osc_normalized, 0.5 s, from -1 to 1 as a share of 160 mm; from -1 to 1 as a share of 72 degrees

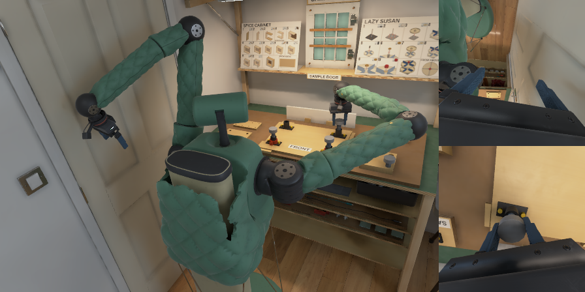R 849 -259 124, 0 0 -100, -40 92 0, 48. L -119 424 427, 32 12 -94, 6 99 15, 110. Base. Camera -765 -585 991, 69 51 -51, 52 -84 -14

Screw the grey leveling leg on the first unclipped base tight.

[-0.001, 0.001, -0.011, 0.001, -0.001, -0.702, 0.29, -0.002, 0.000, 0.000, 0.000, 0.000, 0.000, -1.00, 0.000, 0.000, 0.000]
